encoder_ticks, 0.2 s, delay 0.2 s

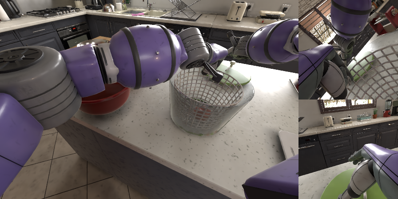R joints -39 128 23 53 -121 22 -43, 671 -637 91, 68 -1 -74, 16 -98 15, 96, tips 15 -12 123, 21 106 124, 4 106 125, -13 107 122. L joints 121 -16 -91 69 56 -32 32, 486 -376 151, 29 -38 -88, -26 85 -45, 0, tips 21 -44 80, 18 -45 124, 6 -44 74, -10 -40 66. Torso joints 404. Camera 174 -27 390, 69 -24 -68, -33 -94 0
1600,3501,2312,2650,668,2296,1555,96,15,-12,123,21,106,124,4,106,125,-13,107,122,3425,1861,1011,2828,2684,1689,2414,0,21,-44,80,18,-45,124,6,-44,74,-10,-40,66,404

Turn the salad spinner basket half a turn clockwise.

1600,3501,2311,2649,670,2295,1553,96,15,-12,123,21,106,124,4,106,125,-13,107,122,3440,1833,994,2804,2909,1769,2183,0,21,-44,81,17,-53,126,6,-44,74,-10,-40,67,404
